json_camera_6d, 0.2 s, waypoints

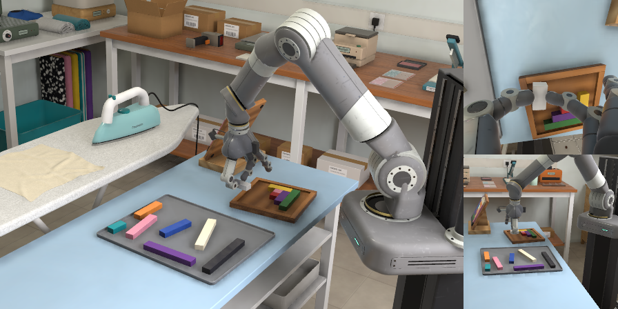R 26 83 1984, 3 87 49, 57 -42 71, 17, tips 0 -23 158, 30 110 168, 0 18 161, -30 111 167. Base. Camera 1698, 5 -92 -39
{"arm": {"position": [0.026, 0.083, 1.984], "rotation": [-0.822, -0.259, 0.508, 0.569, -0.420, 0.707], "gripper": 0.017, "thumb": [0.000, -0.023, 0.158], "index": [0.030, 0.110, 0.168], "middle": [0.000, 0.018, 0.161], "ring": [-0.030, 0.111, 0.167]}, "base": [0.000, 0.000, 0.000]}

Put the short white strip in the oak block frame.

{"arm": {"position": [0.052, 0.079, 1.997], "rotation": [-0.536, -0.353, 0.767, 0.841, -0.297, 0.451], "gripper": 0.002, "thumb": [0.000, -0.021, 0.157], "index": [0.030, 0.111, 0.167], "middle": [0.000, 0.014, 0.159], "ring": [-0.030, 0.111, 0.167]}, "base": [0.000, 0.000, 0.000]}
